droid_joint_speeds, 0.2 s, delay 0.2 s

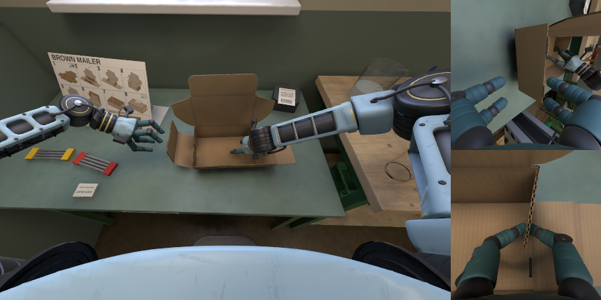R joints 97 28 -129 109 -132 55 10, 496 -103 19, 49 0 -87, 4 -100 2, 0, tips 20 -4 130, 19 8 130, -19 72 128, -19 -76 123. L joints 83 75 -100 100 -46 58 -85, 450 236 120, 5 -72 -69, 0 -69 72, 57, tips 19 37 119, 19 -36 119, -19 -37 119, -19 37 119. Torso joints 692. Base. Head 0 57. Camera 121 1 578, 54 0 -84, 0 -100 0

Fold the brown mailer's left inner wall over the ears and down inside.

[0.00, 0.00, 0.00, 0.01, 0.00, 0.00, 0.01, 1.00, 0.000, 0.000, 0.000, 0.000, 0.000, 0.000, 0.000, 0.000, 0.000, 0.000, 0.000, 0.000, 0.45, 0.11, -0.37, 0.54, -0.35, -0.47, 0.84, 0.48, 0.000, 0.000, 0.000, 0.000, 0.000, 0.000, 0.000, 0.000, 0.000, 0.000, 0.000, 0.000, 0.000, 0.000, 0.000, 0.00, 0.00, 0.00]
